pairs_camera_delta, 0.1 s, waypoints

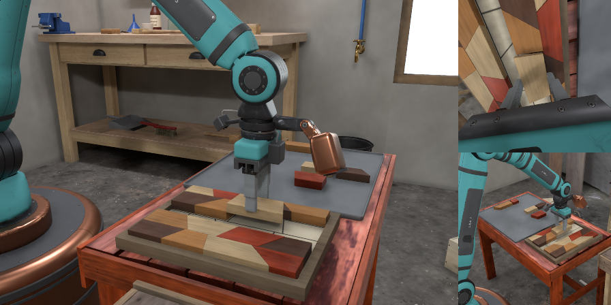R 53 85 741, 0 95 31, 43 -28 86, 50. Camera 926, -1 -95 -30

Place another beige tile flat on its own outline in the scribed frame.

position x=+0 y=+12 z=+5 rotation rx=-0.2 ry=+0.0 rz=-0.2 grip=-10
